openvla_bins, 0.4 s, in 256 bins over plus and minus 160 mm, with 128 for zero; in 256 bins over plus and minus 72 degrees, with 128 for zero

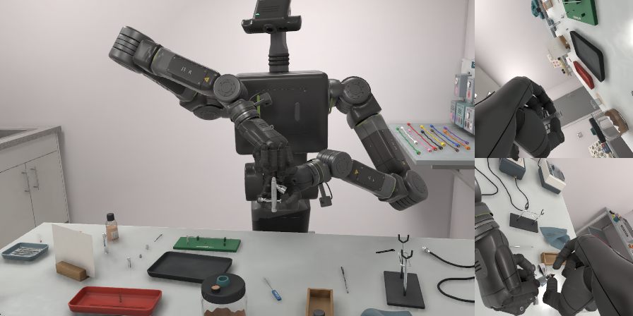R 82 45 974, 7 98 19, 71 9 -70, 5, tips 17 32 107, 18 62 108, 6 43 74, -10 40 66, -22 39 59. L 78 113 986, -36 47 -81, 92 6 -38, 0, tips 18 -35 106, 19 -55 108, 7 -45 63, -10 -43 56, -22 -42 51. Base. Camera 502, -4 -97 -24

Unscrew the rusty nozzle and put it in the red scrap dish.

126 128 128 130 189 143 15 128 128 128 128 128 128 128 128 128 128 128 128 128 128 128 128 128 128 128 128 128 0 128 128 128 128 128 128 128 128 128 128 128 128 128 128 128 128 128 128
